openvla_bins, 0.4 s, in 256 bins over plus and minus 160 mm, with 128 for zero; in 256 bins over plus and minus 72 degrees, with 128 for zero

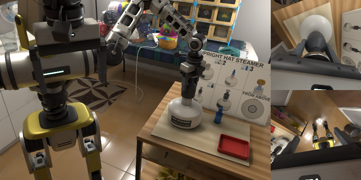R -128 -18 472, -3 84 54, -91 20 -37, 110. L 246 -17 1032, -3 84 53, 82 -29 49, 61. Base. Camera 735, 3 -84 -54

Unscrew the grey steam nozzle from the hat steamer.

128 128 128 128 128 128 255 128 128 128 128 125 126 169 128 128 128
